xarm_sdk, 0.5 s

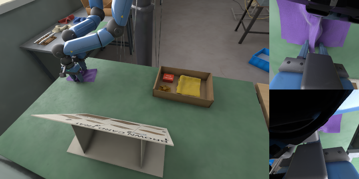R 434 -9 37, 3 2 -100, 60 -80 0, 3. L 511 50 14, -2 -2 -100, -60 80 0, 37. Base. Camera 564 770 578, -36 -53 -76, -76 64 -9
right.set_servo_cartesian([434.4, -9.1, 36.5, -179.9, -1.9, 36.7])
right.set_gripper_position(29)
left.set_servo_cartesian([511.2, 49.6, 14.4, -179.9, -1.5, -143.4])
left.set_gripper_position(333)
base.move(0.0, 0.0, 0.0)

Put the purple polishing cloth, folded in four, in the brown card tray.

right.set_servo_cartesian([434.8, -9.0, 36.3, -179.9, -1.8, 36.7])
right.set_gripper_position(7)
left.set_servo_cartesian([510.4, 50.6, 10.1, -180.1, -1.8, -143.4])
left.set_gripper_position(193)
base.move(0.1, -0.2, 0.0)
